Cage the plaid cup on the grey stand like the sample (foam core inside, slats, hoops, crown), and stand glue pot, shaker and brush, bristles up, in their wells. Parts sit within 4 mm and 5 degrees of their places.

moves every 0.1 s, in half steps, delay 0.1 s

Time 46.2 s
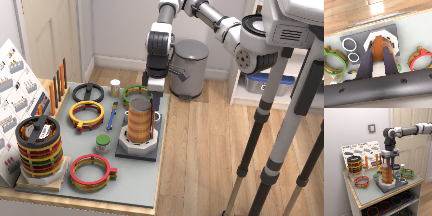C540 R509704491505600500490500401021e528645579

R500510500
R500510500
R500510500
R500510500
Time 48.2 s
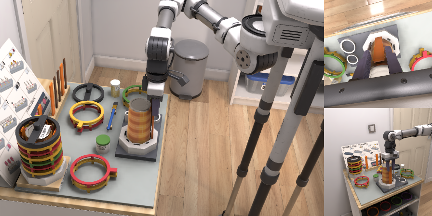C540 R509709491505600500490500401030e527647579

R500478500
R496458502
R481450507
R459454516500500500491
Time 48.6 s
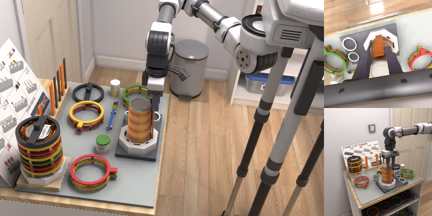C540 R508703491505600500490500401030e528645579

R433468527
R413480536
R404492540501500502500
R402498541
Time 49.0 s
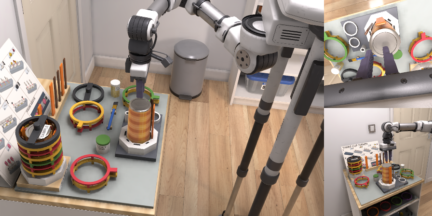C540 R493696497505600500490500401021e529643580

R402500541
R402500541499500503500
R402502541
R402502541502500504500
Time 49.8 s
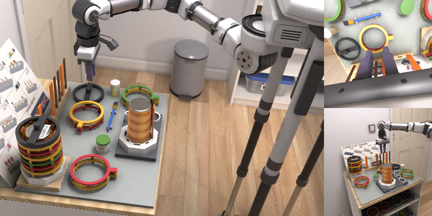C540 R452697515504600500490501401021e521646573

R401502539
R401504539
R403512538
R411520537500500504500
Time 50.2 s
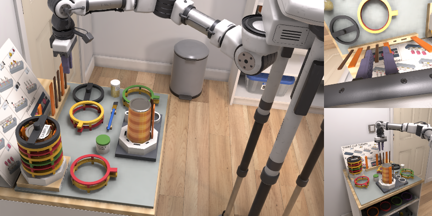C540 R431697524502600500491501400021e513647564

R436530524
R463536515
R482524505
R494508501
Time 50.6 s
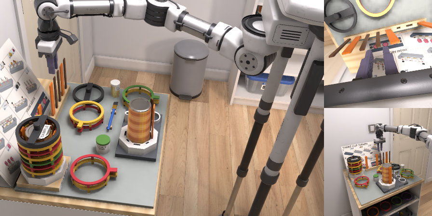C540 R419703529501600500491500400021e506651555

hold
hold
R502514499
R504526498
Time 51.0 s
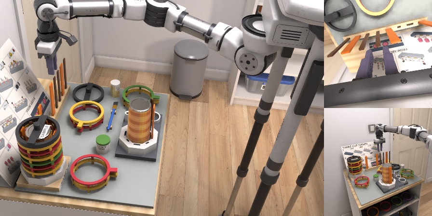C540 R419704529500600500491500400021e506651554

R506534499
R506536499
R506534499
R504528500
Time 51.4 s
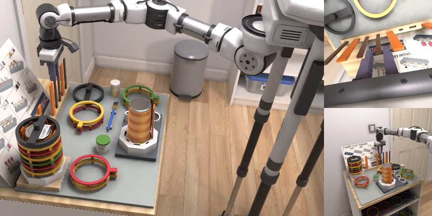C540 R420711529500600501491501400021e506654556

R502516499
hold
R500500500
R500500500500500500479
hold
R500500500
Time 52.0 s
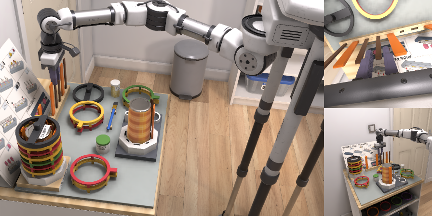C540 R421714529500600500491501400021e507656557

hold
hold
hold
R500496500
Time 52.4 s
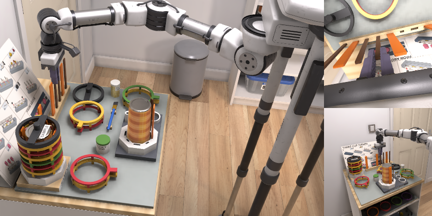C540 R421714529500600500491500400011e507656557

R500478500
R502458499
R506446495500502500500
R514444488500504500500
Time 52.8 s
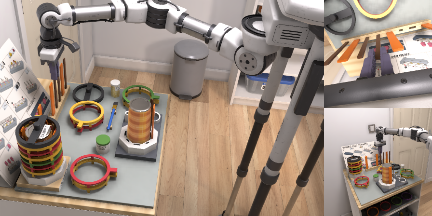C540 R421708529500600501491501400011e507654557

R536452468500510500500
R557464449499516498500
R573474436499520498500
R578482429499522498500
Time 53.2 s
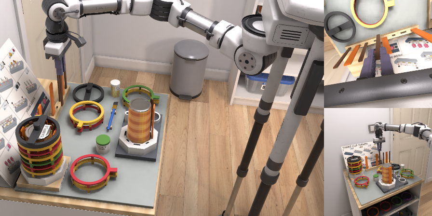C540 R430699521500600500482500402011e510648560

R582488427499522498500
R583492426499522498500
R583492426499522498500
R583492424498522496500
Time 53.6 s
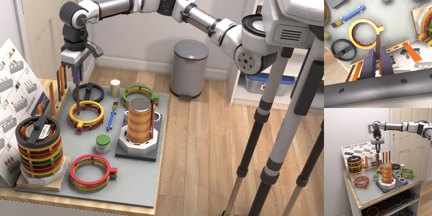C540 R445696507500600500468501405011e514645565

R581492425498522496500
R583492424499522498500
R583492426499522498500
R583492426499522498500
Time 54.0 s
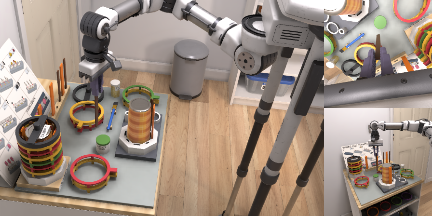C540 R462695491501600500453500412011e514642565

R583492429499522498500
R584490432499522498500
R592490451497524499500
R600490476497526499500
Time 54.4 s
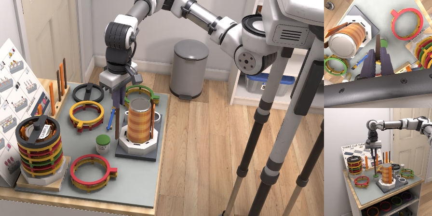C540 R482692475501600500438500422011e513638561

R603492508499526498500
R596498530499522498500
R573520532499516498500
R543540527499512498500
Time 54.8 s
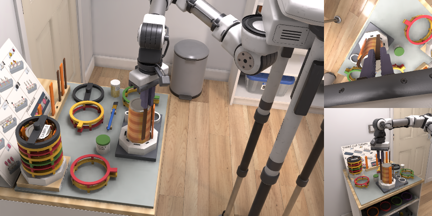C540 R501691476501600498426500433011e518633566

R513540520
R496530518
R492516511
hold
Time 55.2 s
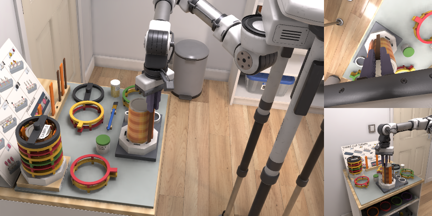C540 R506699481502600498423500437011e522637571

hold
hold
R497500504
R495502507
R495502507
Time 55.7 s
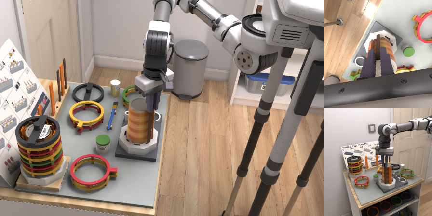C540 R505699481502600498423500436011e522637571

R495504507
R496504505
R499506503
R500510500
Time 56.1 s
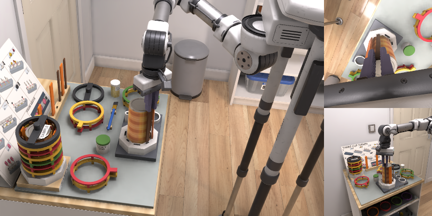C540 R504700482502600498423500436011e523638572

R500512500
R500510500
R500510500
R500510500
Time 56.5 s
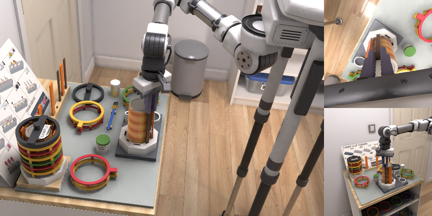C540 R504702482502600498423500436011e522639573

R500510500
R500510500
R500510500
R500510500
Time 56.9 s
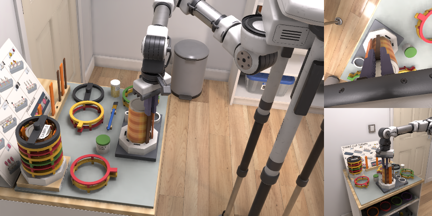C540 R504704482502600498423500436011e522640572

R500510500
R500510500
R500510500
R500512500
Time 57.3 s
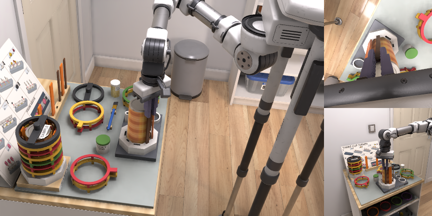C540 R504706482502600498423500436011e522641573

R500512500
R500510500
R499510498
R500500500
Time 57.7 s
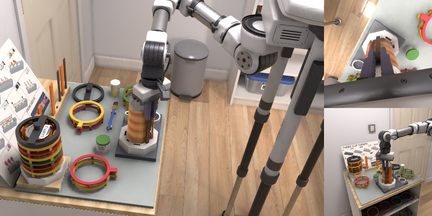C540 R504709482502600498423500436011e521642572

hold
hold
hold
hold
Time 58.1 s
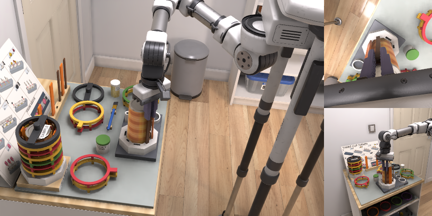C540 R504709482502600498423500436011e521642572

hold
R500500500500500500510
R500500500500500500509
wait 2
R500498500
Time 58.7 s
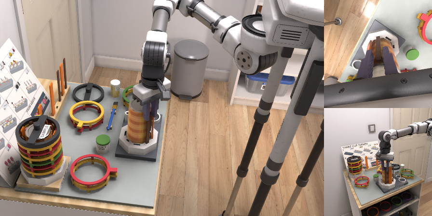C540 R504709482502600498423500436020e521642572

R500480500
R497458499500498500500
R480448501500494500500
R454452503502488499511
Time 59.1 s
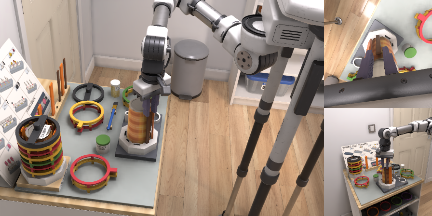C540 R504703482502600498424500436020e522640572

R426466504502482499500
R404480506500476500500
R394492507500474500500
R392498508501472502500
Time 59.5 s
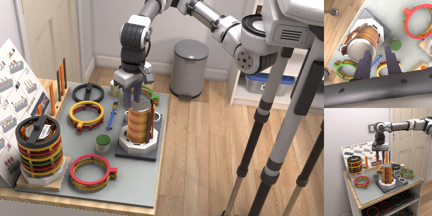C540 R487696484502600498434500425031e520639570

R392500508501472502500
R390502509501472502500
R390502509501474502500
R391502506502474504500
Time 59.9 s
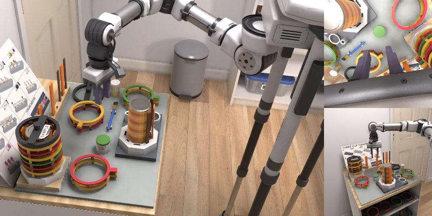C540 R467696485503600499448501415031e513642563

R391502506502472504500
R391502506499472503500
R389502507499472503500
R390504509502472504500
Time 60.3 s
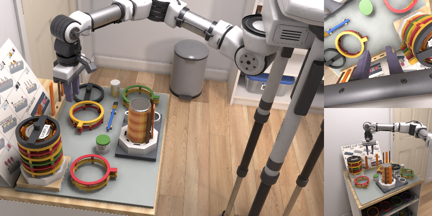C540 R441697487502600500468501405031e506645552

R394510507502474504500
R399518504501476502500
R426530504501482502500
R456536502500488504500
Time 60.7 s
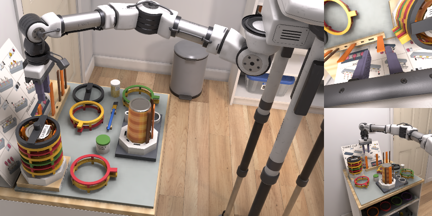C540 R419699489502600501487501401031e498647535

R479526502500494504500
hold
hold
hold
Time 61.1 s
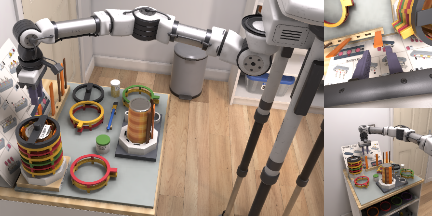C540 R415704489500600501491501400031e496650529

R502512499
R504524498
R506534499
R506536499
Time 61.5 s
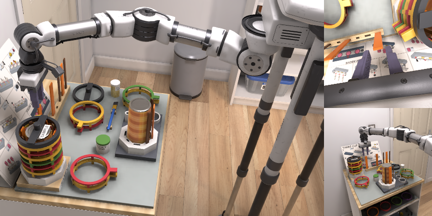C540 R416707489500600501491501400031e496651530

R505534497
R505528497500500500469
hold
R502506499
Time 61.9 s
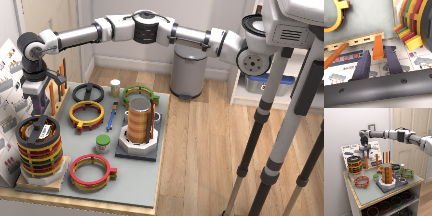C540 R417714489500600501490501400031e496655532

R500500500
R500498500
R500480500
R502460499
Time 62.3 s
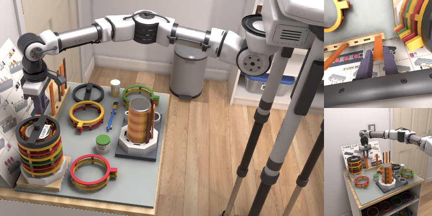C540 R417713489500600501490501400021e497655532

R506448499500502500500
R514444497500508500500
R538452494499522498500
R564460490499538498500
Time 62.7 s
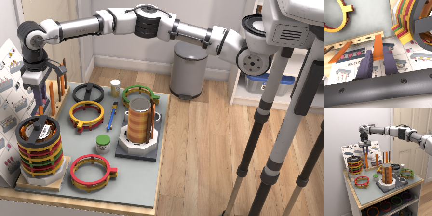C540 R419702488500600501486501401021e497650533

R585470486499550498500
R596478482499556498500
R603486481498560496500
R604488480498560496500
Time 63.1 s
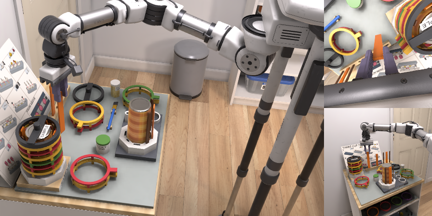C540 R435697485500600501456500410021e502645546

R604488483498560496500
R604488483498560496500
R603488481499560498500
R604488480499560498500
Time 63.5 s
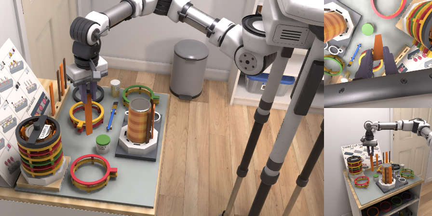C540 R459694481501600499419500442021e509641556

R604490480498560496500
R603490481497560499500
R600494480497560499500
R595500483499556498500
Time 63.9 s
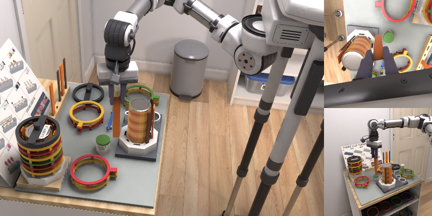C540 R481692477500600498402499482021e515634562

R571518489499542498500
R546536497499526498500
R522538509499512498500
R508528516
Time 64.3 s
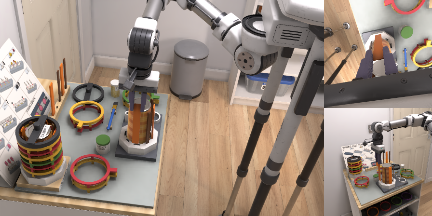C540 R494696476500600498400500509021e518630564

R502514513
hold
hold
R498500501
R499502503
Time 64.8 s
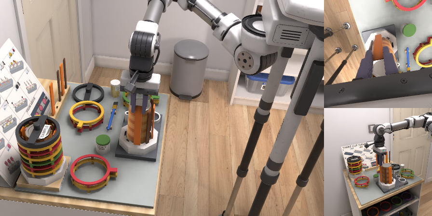C540 R495699478500600498400500509021e519632566

R499504507
R500504509
R499504507
R500502504
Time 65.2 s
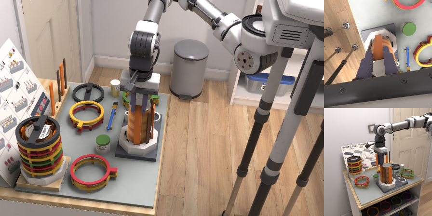C540 R495700479500600497400500509021e520632567

R502504504
R501506502
R500510500
R500510500
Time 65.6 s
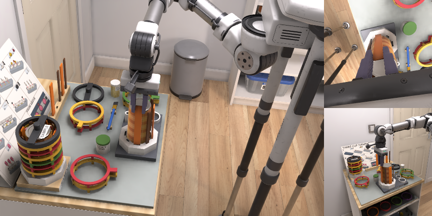C540 R495701480500600497400500509021e520633568

R500510500
R500510500
R500510500
R500510500
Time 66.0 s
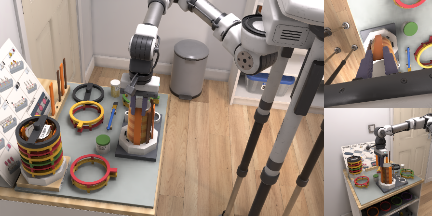C540 R495703480500600497400500509021e520634568

R500510500
R500510500
R500510500
R502510499
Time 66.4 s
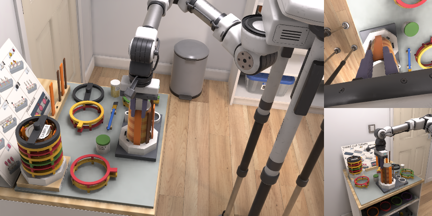C540 R495705480500600498400500509021e519634568

R502510499
R500510500
R500510500
R500510500
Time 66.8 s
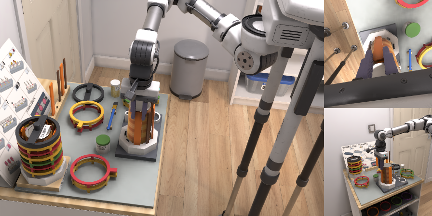C540 R495707480500600498400500509021e519635568

R500510500
R500500500
hold
hold
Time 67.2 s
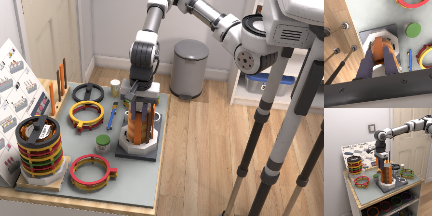C540 R495708479500600498400500509021e519636568

hold
hold
hold
R500500500500500500510
R500500500500500500509
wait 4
